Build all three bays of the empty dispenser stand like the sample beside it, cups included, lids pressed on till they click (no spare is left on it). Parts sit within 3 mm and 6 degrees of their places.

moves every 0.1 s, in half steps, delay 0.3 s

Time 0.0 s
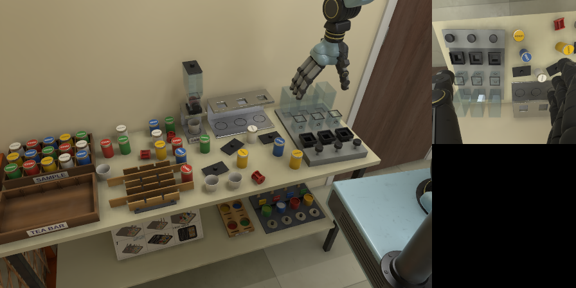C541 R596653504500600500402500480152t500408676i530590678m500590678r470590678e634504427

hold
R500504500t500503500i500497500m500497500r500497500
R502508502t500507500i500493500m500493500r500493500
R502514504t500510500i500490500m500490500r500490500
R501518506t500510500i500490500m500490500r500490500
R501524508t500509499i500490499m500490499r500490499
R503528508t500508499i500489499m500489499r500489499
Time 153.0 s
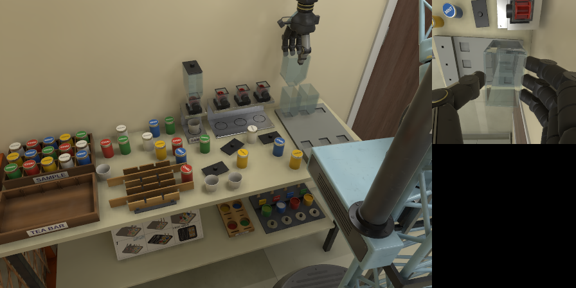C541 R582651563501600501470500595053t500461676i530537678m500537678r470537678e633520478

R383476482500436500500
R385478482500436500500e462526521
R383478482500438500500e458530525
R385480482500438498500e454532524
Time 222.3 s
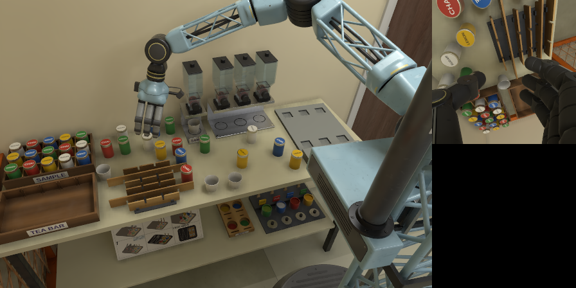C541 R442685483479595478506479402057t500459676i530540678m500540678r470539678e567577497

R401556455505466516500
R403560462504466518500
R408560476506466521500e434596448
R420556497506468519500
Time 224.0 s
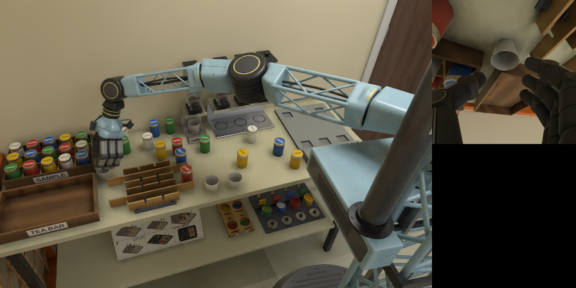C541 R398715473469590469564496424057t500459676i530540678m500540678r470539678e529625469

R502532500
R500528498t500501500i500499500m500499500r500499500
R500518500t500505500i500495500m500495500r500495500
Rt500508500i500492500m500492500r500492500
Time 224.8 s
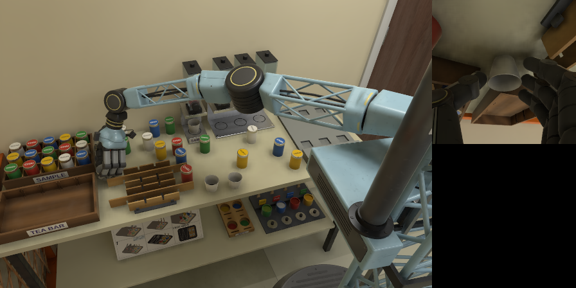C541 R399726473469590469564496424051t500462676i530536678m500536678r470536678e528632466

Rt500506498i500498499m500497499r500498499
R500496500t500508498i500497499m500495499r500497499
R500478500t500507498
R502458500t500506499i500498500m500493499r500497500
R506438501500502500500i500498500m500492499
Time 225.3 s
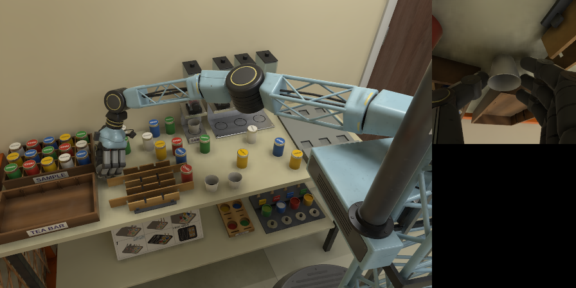C541 R399726473469590469564496424046t500465676i530532678m500535678r470532678e528632466

R512428503500504498500e521450536
R531428515500510496500t500506499i500498500m500491498e539440556
R554438523501516494500r500499500e560426571
R580454533503524492500e577418581
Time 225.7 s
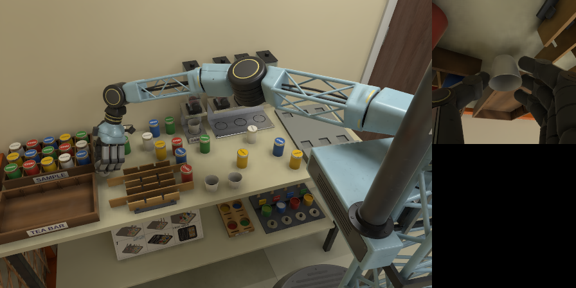C541 R399719473468590469564496423044t500467675i530530677m500535678r470529677e530626470

R595468538503530490500e582416575
R607484543501534490500e587418568
R617494546501538490500e585416557
R620494548503540490500e584416547
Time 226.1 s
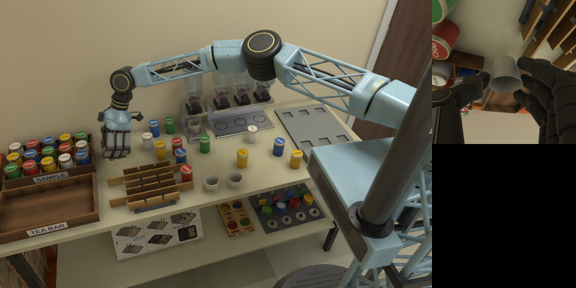C541 R409706478468591475554496416044t500467675i530528677m500535678r470528677e542611484

R620494548503540490500e578414533
R618498548503540492500
R618498550503540492500
R618496548503540494500
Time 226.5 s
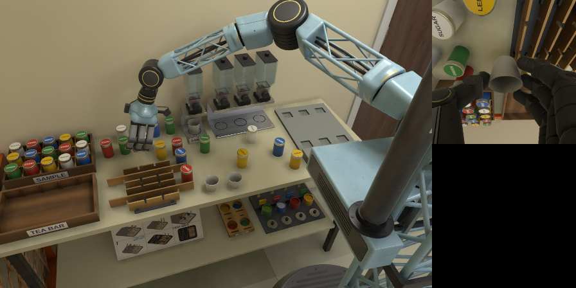C541 R432703487468594486529495404044t500467675i530528677m500535678r470528677e560592496

R618496548502540496500
R618498548504540496500e551416488
R618498548504540496500
R618498548504540498500
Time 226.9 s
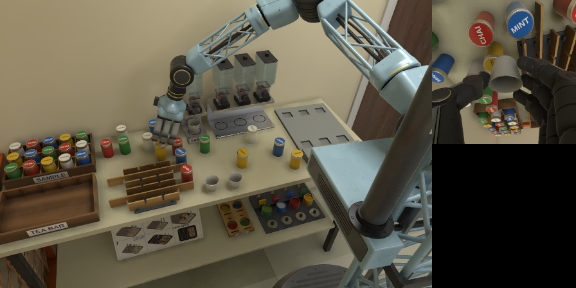C541 R457703497469595497499497400044t500467675i530528677m500535678r470528677e575572499

R616498548504540500500
R607500545504540502500
R597506544504538504500
R581510541504534502500e472454451
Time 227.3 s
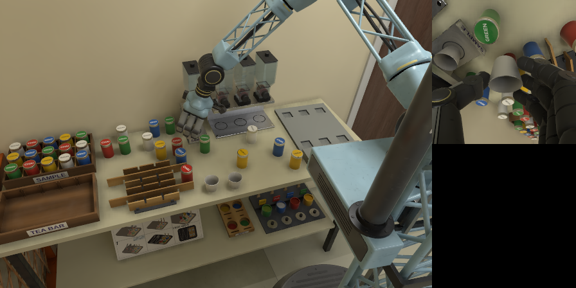C541 R482702508471595509470499405044t500467675i530528677m500535678r470528677e584554495

R559512533504526502500e465472461
R540516527504522502500e477490482
R534518525504520502500e503506506
R536518525504520502500
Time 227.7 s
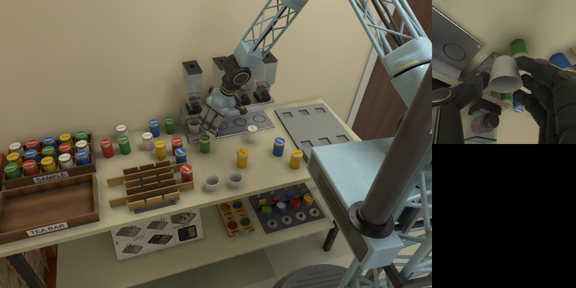C541 R503703518471594519445500416044t500467675i530528677m500535678r470528677e582540485

R536520529504522504500
R529538539505528506500
R526560552505534510500
R514562551505532510500
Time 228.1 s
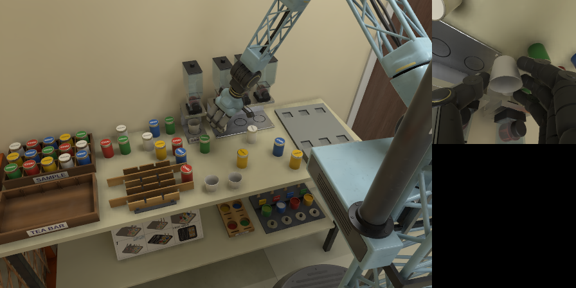C541 R511707523473593525433501426044t500467675i530528677m500535678r470528677e583541485

R503550536505524508500
R494530518503512506500
hold
hold
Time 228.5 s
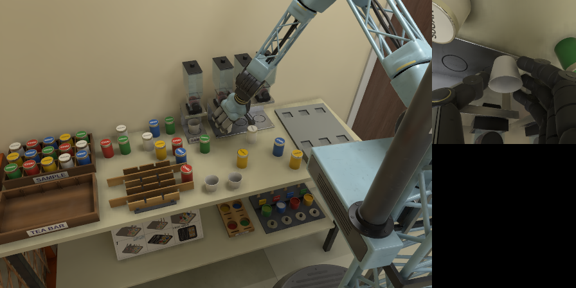C541 R517717533474591533418498442044t500467675i530528677m500535678r470528677e594555499

R500498500
hold
R499504508
R497510516500502502500
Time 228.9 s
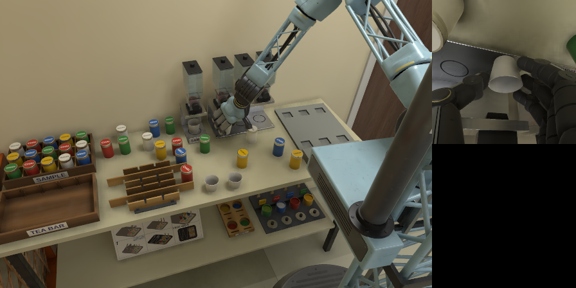C541 R516721535474590536415497447044t500467675i530528677m500535678r470528677e596561503

R496514518
R499516512t500505499r500499500
R500510504t500502500m500496499
Rt500499500m500501500r500501500
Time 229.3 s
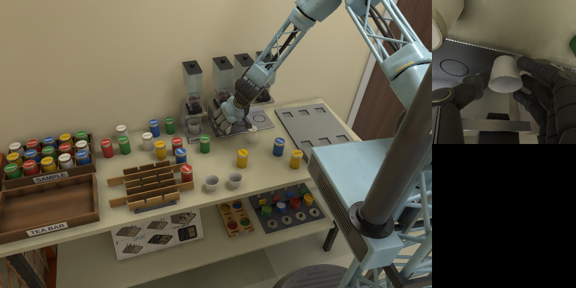C541 R516722537474589536415496447044t500467675i530528677m500535678r470528677e596562503

R500500500i500501500
R500500500t500499500m500501500r500502500
Rt500499500i500502500m500501500r500502500
Rt500498500i500503500m500502500r500503500
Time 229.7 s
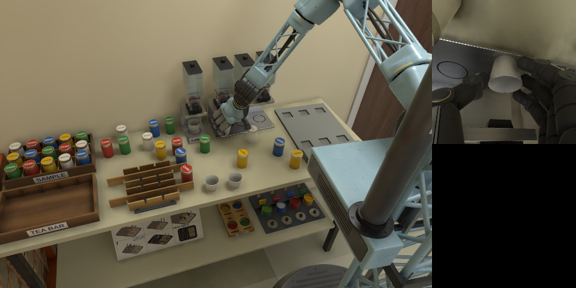C541 R516725539473589536415496447046t500466676i530528677m500536678r470527677e596565504

Rt500494500i500507500m500506500r500507500
Rt500493500i500510501r500510501
Rm500504500
Rt500496500m500500499
Rm500498500
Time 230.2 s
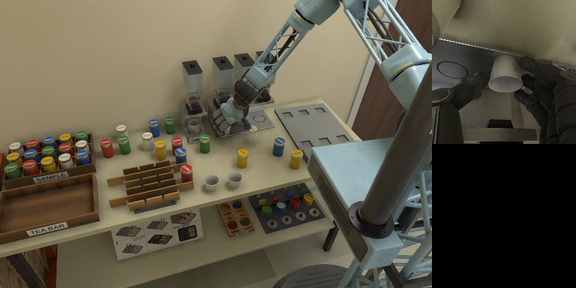C541 R516725539473589536415496447051t500464676i530531677m500538679r470531677e596565504

hold
R501498492504498496500i500501500m500499500r500501500
R502496482509498489500
R504496474511498483500
